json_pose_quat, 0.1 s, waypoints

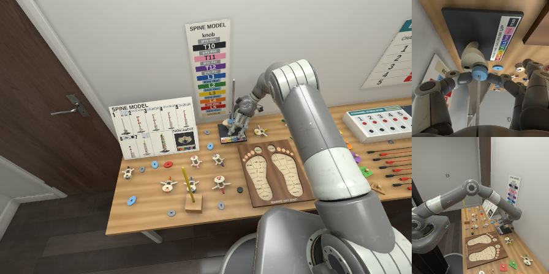R 648 370 103, -19 54 -82, -93 -35 -1, 28, tips 0 -28 157, 30 97 175, 0 23 160, -30 97 175. Base. Camera -63 246 858, 59 24 -77, 28 -96 -8
{"arm": {"position": [0.648, 0.370, 0.103], "rotation": [0.174, -0.787, 0.541, 0.242], "gripper": 0.028, "thumb": [0.000, -0.028, 0.157], "index": [0.030, 0.097, 0.175], "middle": [0.000, 0.023, 0.160], "ring": [-0.030, 0.097, 0.175]}, "base": [0.000, 0.000, 0.000]}

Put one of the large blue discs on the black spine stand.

{"arm": {"position": [0.648, 0.371, 0.101], "rotation": [0.172, -0.787, 0.540, 0.243], "gripper": 0.036, "thumb": [0.000, -0.033, 0.157], "middle": [0.000, 0.027, 0.160]}}
